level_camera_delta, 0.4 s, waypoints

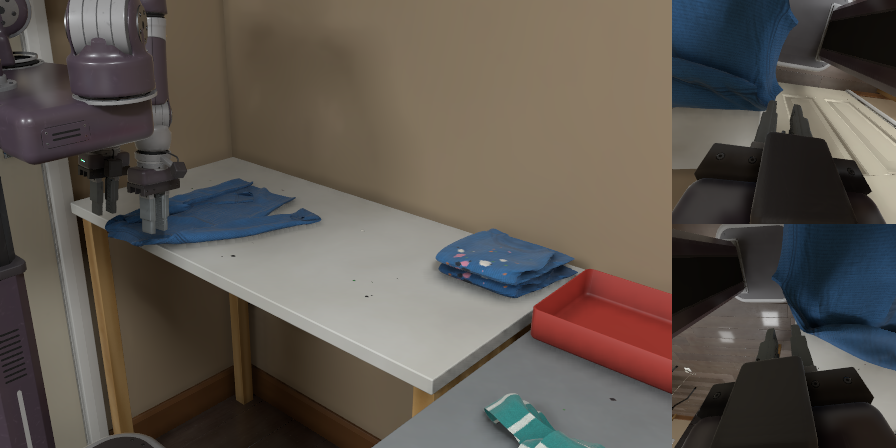R -366 569 1363, -5 99 -10, 56 11 82, 22. L -499 571 1467, -10 99 -10, -68 -14 -72, 22. Base. Camera 624, 0 38 92, 100 0 0

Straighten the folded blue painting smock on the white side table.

R549448507506515496500 L516441528508493494500 B500500500
